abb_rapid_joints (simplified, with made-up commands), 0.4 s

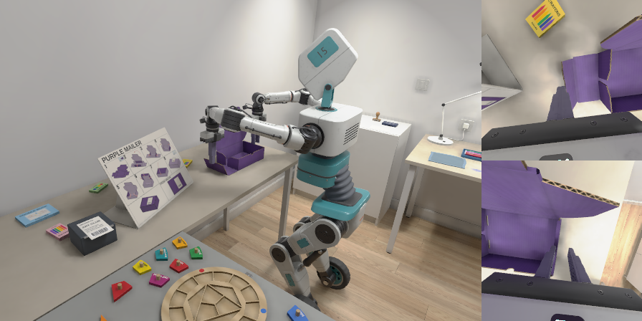R joints 100 21 -96 81 -80 89 -119, 509 -79 85, 0 1 -100, -2 -100 -1, 32. L joints 113 45 -119 87 -73 80 -146, 517 294 75, 0 1 -100, -3 -100 -1, 0. Torso joints 250. Base. Camera -493 1387 734, 55 -73 -40, -79 -62 4
T_ROB_R: MoveAbsJ [99.7,20.6,-95.6,81.1,-80.5,88.8,-118.8], v10, fine, tool0;
T_ROB_R: g_MoveTo 32.0;
T_ROB_L: MoveAbsJ [113.5,45.1,-118.5,86.6,-73.5,80.4,-145.5], v10, fine, tool0;
T_ROB_L: g_MoveTo 0.0;
Set_torso [250.3];
Set_base [0.0,0.0,0.0];

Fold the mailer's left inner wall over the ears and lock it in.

T_ROB_R: MoveAbsJ [99.0,20.1,-96.3,80.8,-81.0,88.4,-118.7], v20, fine, tool0;
T_ROB_R: g_MoveTo 32.3;
T_ROB_L: MoveAbsJ [113.4,42.4,-117.6,86.8,-72.1,80.5,-143.2], v80, fine, tool0;
Set_torso [249.0];
